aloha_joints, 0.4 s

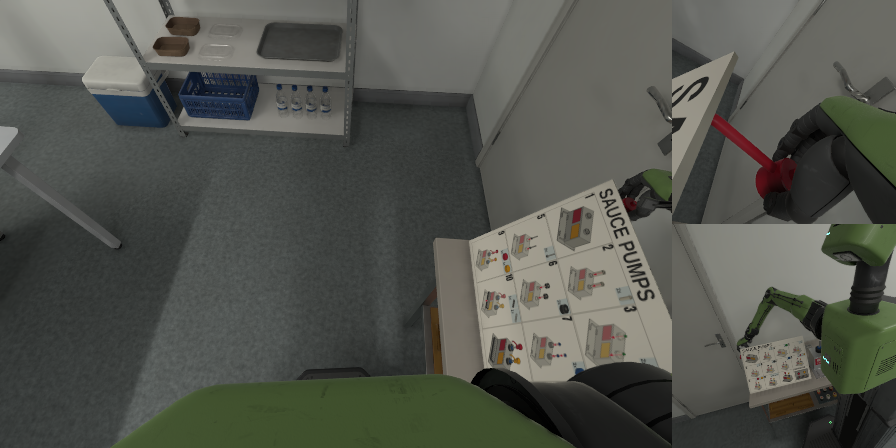R joints -55 106 80 -10 122, 455 -620 195, 8 -11 -99, 91 -39 12, 28, tips 16 25 124, 24 68 125, 6 68 125, -10 43 56. Torso joints 797. Base. Camera 117 -4 756, 50 -2 -87, -4 -100 0
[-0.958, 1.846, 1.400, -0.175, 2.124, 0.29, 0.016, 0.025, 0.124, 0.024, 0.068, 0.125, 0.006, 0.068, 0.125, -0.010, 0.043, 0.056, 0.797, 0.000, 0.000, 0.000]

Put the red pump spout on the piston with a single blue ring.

[-0.957, 1.846, 1.396, -0.171, 2.125, 0.13, 0.016, 0.038, 0.122, 0.023, 0.063, 0.124, 0.006, 0.063, 0.124, -0.010, 0.043, 0.057, 0.822, 0.000, 0.000, 0.000]
